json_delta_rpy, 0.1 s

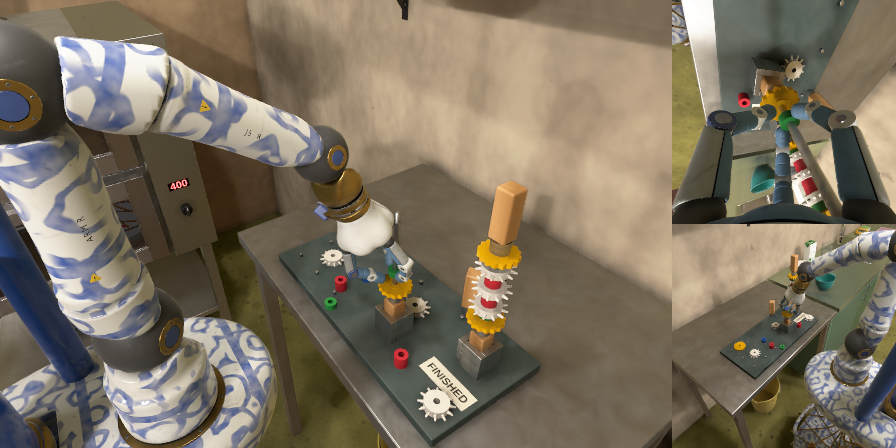R 433 -54 170, 39 -10 -92, 88 -24 40, 23, tips 0 -19 145, 17 8 145, -19 9 145. Base. Camera 94 -488 661, 40 71 -58, 85 -52 -5

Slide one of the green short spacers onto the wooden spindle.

{"arm": {"position": {"x": -0.2, "y": -0.1, "z": -4.9}, "grip": 0.06}}
